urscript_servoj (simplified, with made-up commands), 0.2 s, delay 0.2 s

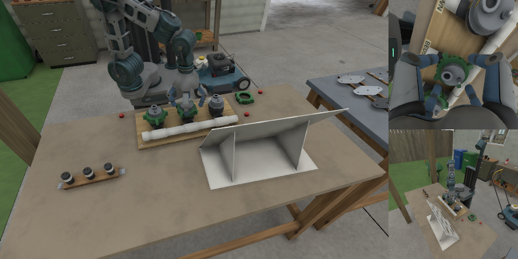R joints 26 -82 -6 130 0 56 74, 359 146 108, 0 0 -100, 95 -31 0, 93, tips 0 -56 157, 57 0 157, 0 56 157, -56 0 157. Torso joints 584. Base. Camera 1021 -12 647, -67 19 -72, 28 96 -1
servoj([0.4616, -1.4336, -0.1044, 2.2680, -0.0001, 0.9785, 1.2857])
rq_move(107)
set_thumb([0.000, -0.056, 0.157])
set_index([0.057, 0.000, 0.157])
set_middle([0.000, 0.056, 0.157])
set_ring([-0.056, 0.000, 0.157])
set_torso([0.584])
set_base([0.000, 0.000, 0.0000])

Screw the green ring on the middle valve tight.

servoj([0.4727, -1.4427, -0.0995, 2.2632, -0.0010, 0.9775, 0.3908])
rq_move(106)
set_middle([0.000, 0.057, 0.157])
set_base([0.000, 0.000, 0.0003])
